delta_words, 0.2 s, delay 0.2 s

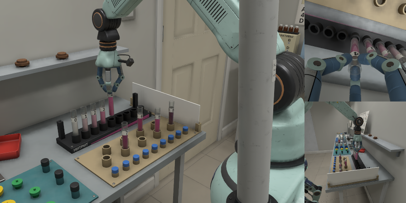R -152 376 976, 0 100 -1, -84 0 -54, 13, tips 0 -14 146, 11 7 146, -14 8 146. Base. Camera 546, 0 40 92, 100 -1 0

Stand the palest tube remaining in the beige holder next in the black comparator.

R left 1 down 6 tipleft 1 close 13t500518490i477486484m523487485 B500500500
